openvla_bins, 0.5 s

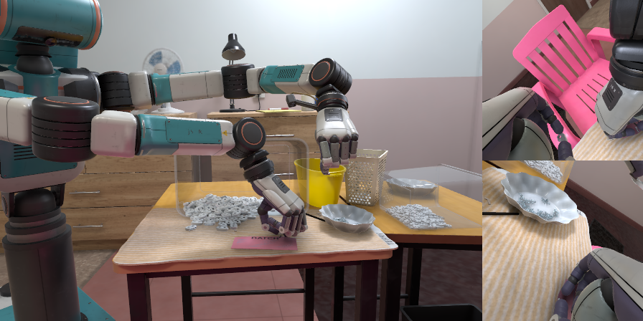R 81 161 710, -13 96 24, 91 21 -36, 0, tips 18 36 104, 19 59 104, 7 36 86, -8 32 78, -18 32 70. L 170 29 681, 2 98 18, 14 -18 97, 0, tips 18 -34 104, 18 -61 105, 7 -34 82, -8 -30 74, -18 -31 66. Camera 285, -2 -99 -17

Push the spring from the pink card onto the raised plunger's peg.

128 130 128 128 128 128 0 127 129 128 128 127 128 128 128 128 128 128 128 128 128 128 128 128 128 128 128 128 0 128 128 128 128 128 128 128 128 128 128 128 128 128 128 128
